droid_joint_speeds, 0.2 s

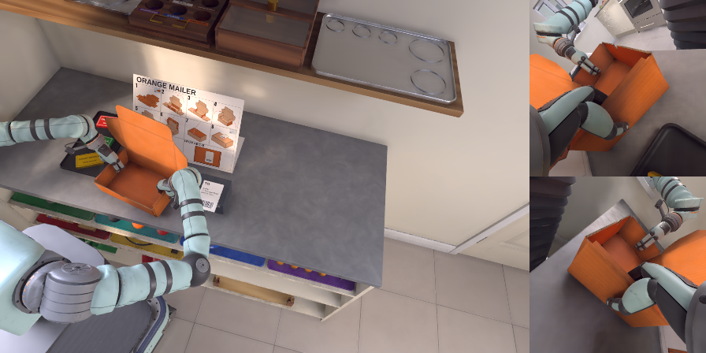R joints 41 40 -39 92 106 -85 -26, 458 -120 890, 1 0 -100, 0 100 0, 6, tips 13 31 104, 17 49 105, 4 49 103. L joints 49 47 -53 92 111 -71 -31, 457 119 890, 2 0 -100, 1 100 0, 6, tips 12 -30 103, 18 -49 104, 3 -48 103. Torso joints 304. Base. Camera 55 -614 1967, 51 17 -84, 45 -89 9

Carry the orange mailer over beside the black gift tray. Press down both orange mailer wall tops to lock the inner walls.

[-0.56, 0.02, 0.27, 0.77, -1.18, 0.57, -0.27, 1.00, 0.000, 0.000, 0.000, 0.000, 0.006, -0.003, 0.000, 0.000, 0.000, -0.45, 0.22, 0.16, 0.79, -1.33, 0.76, -0.03, 1.00, 0.000, 0.000, 0.000, 0.000, 0.000, 0.000, 0.000, 0.000, 0.000, -0.005, 0.000, 0.000, 0.00]
